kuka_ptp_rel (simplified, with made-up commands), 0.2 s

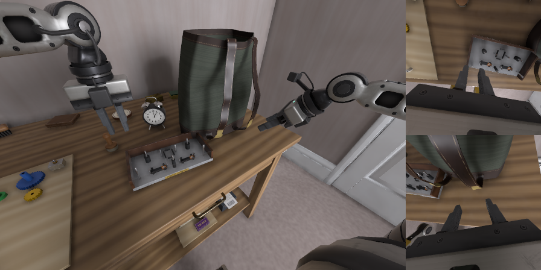R joints 82 104 -80 120 100 -51 -10, 404 -397 906, 60 27 -75, 40 -91 -1, 56. L joints 113 15 -101 75 -67 92 -119, 486 41 962, 0 0 -100, 4 -100 0, 23. Torso joints 290. Base. Head -24 38. Camera 119 -35 1176, 72 -32 -62, -41 -91 0

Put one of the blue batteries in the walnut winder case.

R: PTP_REL {A1 -0.72, A2 -0.40, A3 -4.39, A4 -2.57, A5 3.20, A6 6.95, A7 -7.41}
L: PTP_REL {A1 -3.02, A2 -0.83, A3 -3.53, A4 -4.64, A5 -0.96, A6 -3.16, A7 -4.32}
L: GRIP(19.9)
